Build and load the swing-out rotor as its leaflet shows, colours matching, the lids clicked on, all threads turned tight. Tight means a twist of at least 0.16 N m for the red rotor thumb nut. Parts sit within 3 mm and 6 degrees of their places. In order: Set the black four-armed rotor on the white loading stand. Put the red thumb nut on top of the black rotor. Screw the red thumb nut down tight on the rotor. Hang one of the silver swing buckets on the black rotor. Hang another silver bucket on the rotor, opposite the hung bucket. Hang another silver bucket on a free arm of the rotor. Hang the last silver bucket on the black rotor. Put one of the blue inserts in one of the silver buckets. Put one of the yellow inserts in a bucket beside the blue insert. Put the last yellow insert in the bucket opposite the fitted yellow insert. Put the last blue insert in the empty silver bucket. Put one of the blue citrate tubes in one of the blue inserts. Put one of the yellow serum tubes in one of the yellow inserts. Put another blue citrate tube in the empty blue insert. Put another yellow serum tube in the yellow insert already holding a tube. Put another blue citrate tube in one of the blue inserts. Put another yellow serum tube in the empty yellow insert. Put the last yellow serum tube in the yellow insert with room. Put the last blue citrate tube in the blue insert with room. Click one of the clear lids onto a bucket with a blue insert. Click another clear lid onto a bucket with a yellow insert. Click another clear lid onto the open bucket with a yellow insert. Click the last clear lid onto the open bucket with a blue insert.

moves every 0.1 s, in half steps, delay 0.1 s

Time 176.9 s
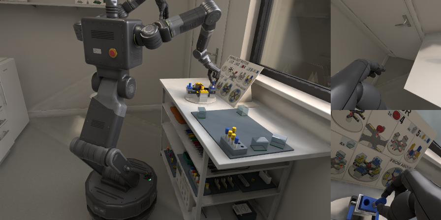C524 R587605601504600497598495481004t516532624i516558626m507545563r490543556l478542551e557498556 L498508665500600500460500408096t515512623i521394624m504394625r487393622l472396602e421504649

hold
hold
hold
R497498499t500508498i501492497
R497500499t500503499i500497499
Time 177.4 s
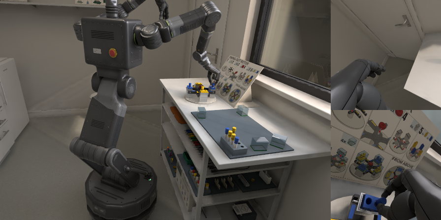C524 R587606601505600497598495481005t516532624i516558626m507545563r490543556l478542551e557499557 L498508665500600500460500408096t515512623i521394624m504394625r487393622l472396602e421504649

Rt500499500i500501500
Rt500499500i500501500
R497486499t500498500i500502500
R497472499i500502500
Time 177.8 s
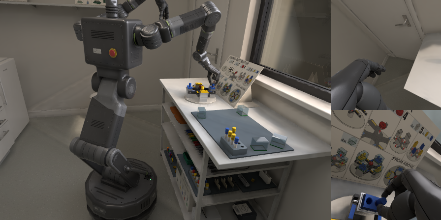C524 R587607601505600497598495481007t516530624i516560626m507545563r490543556l478542551e557499557 L498508665500600500460500408096t515512623i521394624m504394625r487393622l472396602e421504649

R497458495500502500500t500495500i499507500m500500502r500499501l500499501
R496454488500504500500t500496500m500499505r500499502l500500503
R495464469500508500500t499498500m500499504r500498506l500499504
R496482444500514500500m500498505r500499504l501498506
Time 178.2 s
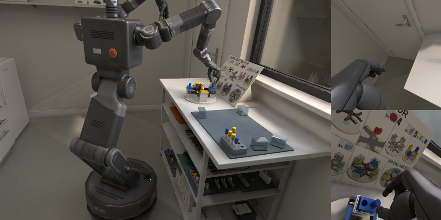C524 R586599600504600498598495480014t516526624i515567626m507544567r490542557l478542553e556494551 L498508665500600500460500408096t515512623i521394624m504394625r487393622l472396602e421504649

R495496411500522500500m500498504r500497504
R495498386500530500500m500499504r500498503l500500502
R494498366501536502500r500499503l500500502
R493496358501536502500
